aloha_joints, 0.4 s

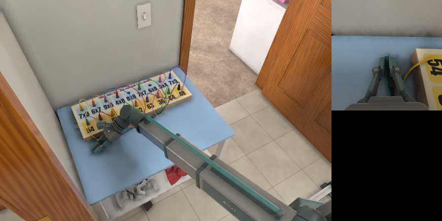R joints 35 78 147 148 57 -75 86, 788 -292 18, 58 58 -57, 71 -71 0, 12. Torso joints 574. Base. Camera 378 222 1030, 11 -62 -78, -98 -20 2
[0.610, 1.364, 0.147, 0.148, 0.988, -1.309, 1.498, 0.13, 0.574, 0.000, 0.000, 0.000]

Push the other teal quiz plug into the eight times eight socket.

[0.610, 1.364, 0.148, 0.148, 0.987, -1.307, 1.497, 0.00, 0.574, 0.000, 0.000, 0.000]
